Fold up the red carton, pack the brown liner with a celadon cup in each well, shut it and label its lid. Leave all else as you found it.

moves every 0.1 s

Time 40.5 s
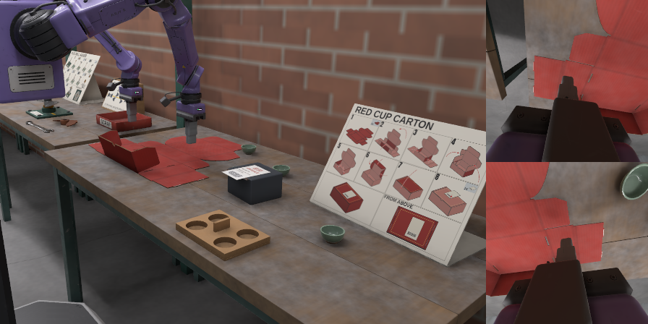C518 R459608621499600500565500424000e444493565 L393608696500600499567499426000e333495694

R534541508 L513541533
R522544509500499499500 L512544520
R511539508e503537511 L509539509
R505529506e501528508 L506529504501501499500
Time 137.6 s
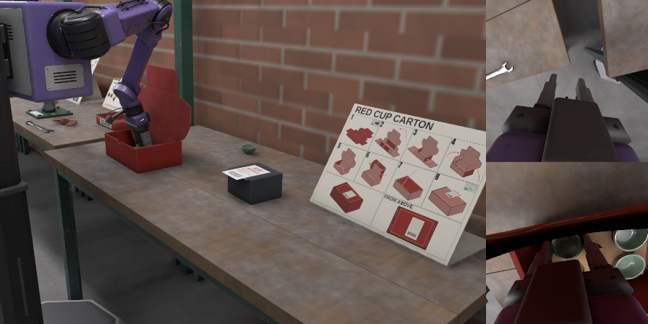C518 R410624662520597515561500421063e432505614 L312598703509599510522508403040e307463674

R498502502
hold
R498498501
R498483501
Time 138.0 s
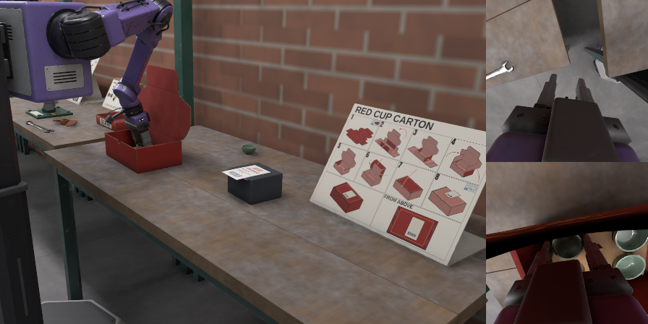C518 R410624663520597515561500421063e432505614 L312598703509599510522508403040e307463674

R499464501
R500445500
R503438495
R510445481500500501500
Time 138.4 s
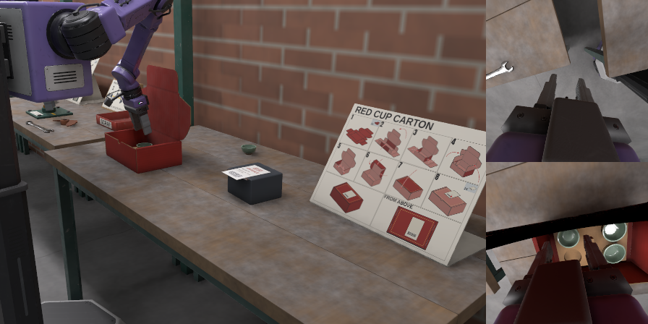C518 R410607662520597516562500421063e434494609 L312598703509599510522508403040e307463674

R519458466501499501513
R527475452502498502500
R531487444503497504500e529472454
R532495440503497506500e532478449
